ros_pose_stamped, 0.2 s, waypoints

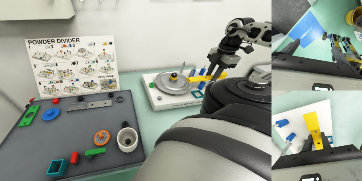R 121 -634 126, 0 0 -100, -80 60 0, 29. L 215 440 198, 0 0 -100, 0 -100 0, 110. Base. Head -47 42. Camera 97 -61 423, 51 -55 -67, -73 -68 0
right_pose: {position: {x: 0.1208, y: -0.6341, z: 0.1257}, orientation: {x: -0.446, y: 0.895, z: -0.001, w: 0.002}}
right_gripper: {position: 0.0291}
left_pose: {position: {x: 0.2152, y: 0.4399, z: 0.1975}, orientation: {x: -1.000, y: 0.000, z: 0.000, w: 0.001}}
left_gripper: {position: 0.1100}
base: {forward: 0.0000, left: 0.0000, turn_left: 0.000}
head: {pan: -0.823, tilt: 0.732}

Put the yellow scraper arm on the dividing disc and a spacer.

right_pose: {position: {x: 0.1209, y: -0.6341, z: 0.1205}, orientation: {x: -0.446, y: 0.895, z: -0.001, w: 0.002}}
right_gripper: {position: 0.0155}
left_pose: {position: {x: 0.2150, y: 0.4399, z: 0.1975}, orientation: {x: -1.000, y: 0.000, z: 0.000, w: 0.001}}
